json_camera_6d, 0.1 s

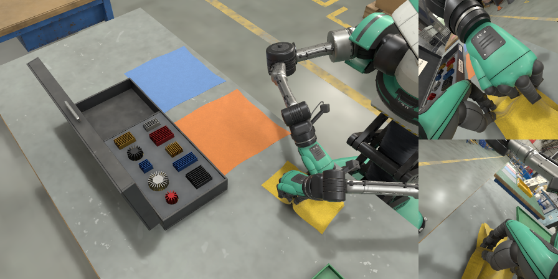R 313 115 1147, 4 67 74, 61 58 -54, 0, tips 14 38 124, 24 50 125, 6 53 126, -10 42 56, -22 41 51. L 235 162 1109, 2 65 76, 62 59 -52, 0, tips 15 -34 124, 24 -49 125, 6 -48 125, -10 -43 56, -22 -42 51. Base. Camera 1003, -2 -65 -76
{"right": {"position": [0.313, 0.115, 1.147], "rotation": [0.792, -0.473, 0.386, 0.610, 0.576, -0.544], "gripper": 0.000, "thumb": [0.014, 0.038, 0.124], "index": [0.024, 0.050, 0.125], "middle": [0.006, 0.053, 0.126], "ring": [-0.010, 0.042, 0.056], "little": [-0.022, 0.041, 0.051]}, "left": {"position": [0.235, 0.162, 1.109], "rotation": [0.788, -0.481, 0.385, 0.615, 0.593, -0.520], "gripper": 0.000, "thumb": [0.015, -0.034, 0.124], "index": [0.024, -0.049, 0.125], "middle": [0.006, -0.048, 0.125], "ring": [-0.010, -0.043, 0.056], "little": [-0.022, -0.042, 0.051]}, "base": [0.000, 0.000, 0.000]}

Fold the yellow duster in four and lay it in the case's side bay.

{"right": {"position": [0.312, 0.104, 1.134], "rotation": [0.795, -0.472, 0.381, 0.606, 0.581, -0.543], "gripper": 0.000, "thumb": [0.019, 0.072, 0.107], "index": [0.019, 0.035, 0.117], "middle": [0.005, 0.035, 0.116], "ring": [-0.010, 0.043, 0.056], "little": [-0.021, 0.041, 0.051]}, "left": {"position": [0.234, 0.152, 1.097], "rotation": [0.788, -0.480, 0.384, 0.615, 0.590, -0.523], "gripper": 0.000, "thumb": [0.019, -0.070, 0.107], "index": [0.018, -0.032, 0.117], "middle": [0.004, -0.035, 0.116], "ring": [-0.010, -0.043, 0.055], "little": [-0.021, -0.041, 0.051]}, "base": [0.000, 0.000, 0.000]}
